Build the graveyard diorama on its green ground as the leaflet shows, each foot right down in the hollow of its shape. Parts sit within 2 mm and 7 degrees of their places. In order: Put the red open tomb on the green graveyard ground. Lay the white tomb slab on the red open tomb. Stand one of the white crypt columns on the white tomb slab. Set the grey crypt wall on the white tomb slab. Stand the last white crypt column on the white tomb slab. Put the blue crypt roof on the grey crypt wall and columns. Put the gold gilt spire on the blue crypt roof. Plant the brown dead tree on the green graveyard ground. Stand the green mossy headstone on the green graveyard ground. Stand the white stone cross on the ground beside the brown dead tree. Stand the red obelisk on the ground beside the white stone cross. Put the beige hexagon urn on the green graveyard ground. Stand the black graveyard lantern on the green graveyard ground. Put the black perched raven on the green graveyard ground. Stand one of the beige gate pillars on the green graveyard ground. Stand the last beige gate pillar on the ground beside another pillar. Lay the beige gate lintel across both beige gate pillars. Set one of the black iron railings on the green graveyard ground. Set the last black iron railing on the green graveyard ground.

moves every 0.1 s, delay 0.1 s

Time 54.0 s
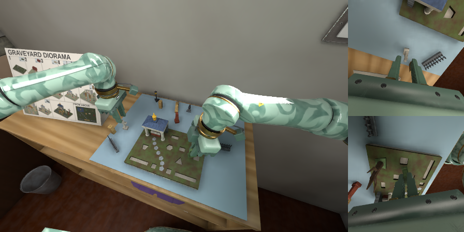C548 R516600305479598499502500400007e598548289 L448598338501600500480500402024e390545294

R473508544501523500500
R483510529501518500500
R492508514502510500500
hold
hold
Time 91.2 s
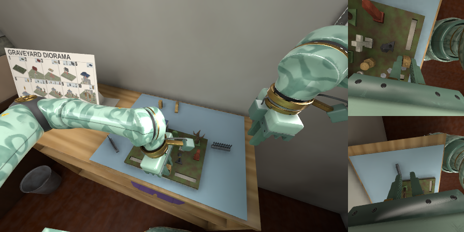C548 R557575300500600500478500402021e622519268 L497606289521597492468499405025e415557306

hold
L499492499
L500479499
L500467510501493501500
L501461527501481502500
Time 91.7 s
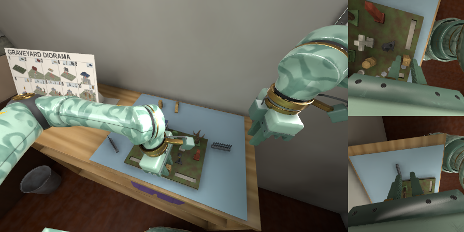C548 R557575300500600500478500402021e622519268 L497600289521597493469499405025e415551308

L503466546501471504508
L505477560500467505500
L505488567500467504500
L503494569500468504500e513490504
L497498568499469504500e515494504
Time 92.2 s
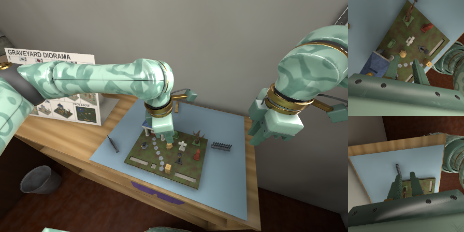C548 R557575300500600500478500402021e621519268 L499588317515599502521499402033e420537311

L492501569499468504500e516495504
L485504567499468504500
L480507566499469504500
L477512563498468503500
L475518561497467503500
